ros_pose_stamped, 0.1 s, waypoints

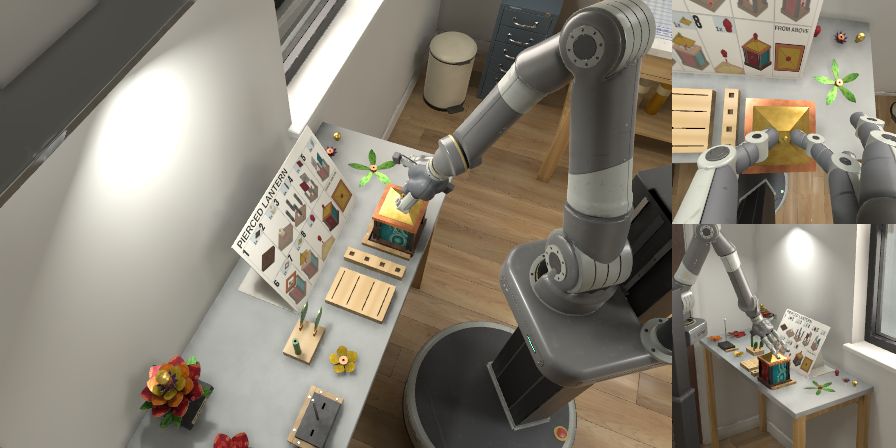R 267 -396 1052, 28 -32 -90, -61 -78 9, 15, tips 0 -19 175, 30 95 176, 0 19 178, -30 94 176. Base. Camera 589 357 2154, -10 -54 -84, -97 22 -3
pose: {position: {x: 0.2672, y: -0.3958, z: 1.0515}, orientation: {x: 0.926, y: -0.309, z: 0.188, w: 0.112}}
gripper: {position: 0.0147}
thumb: {thumb_x: 0.0000, thumb_y: -0.0194, thumb_z: 0.1751}
index: {index_x: 0.0303, index_y: 0.0948, index_z: 0.1761}
middle: {middle_x: 0.0000, middle_y: 0.0186, middle_z: 0.1785}
ring: {ring_x: -0.0303, ring_y: 0.0941, ring_z: 0.1765}
base: {forward: 0.0000, left: 0.0000, turn_left: 0.000}

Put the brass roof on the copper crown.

pose: {position: {x: 0.2672, y: -0.3958, z: 1.0535}, orientation: {x: 0.926, y: -0.305, z: 0.192, w: 0.109}}
gripper: {position: 0.0307}
thumb: {thumb_x: 0.0000, thumb_y: -0.0294, thumb_z: 0.1752}
index: {index_x: 0.0303, index_y: 0.1128, index_z: 0.1661}
middle: {middle_x: 0.0000, middle_y: 0.0276, middle_z: 0.1775}
ring: {ring_x: -0.0303, ring_y: 0.1131, ring_z: 0.1665}
base: {forward: 0.0002, left: 0.0000, turn_left: 0.000}
